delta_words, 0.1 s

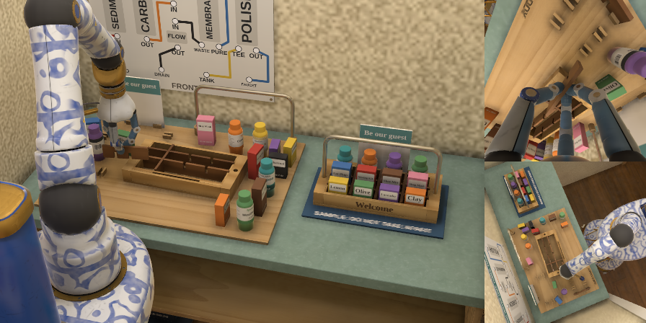R -326 986 1448, 0 100 0, 11 0 99, 1, tips 0 -10 147, 5 5 145, -6 5 145. Base. Camera 1091, -2 58 81, 100 3 0

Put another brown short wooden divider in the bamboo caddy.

R right 13 up 1 away 1 cw 9 open 21t500524485i476484479m524484480
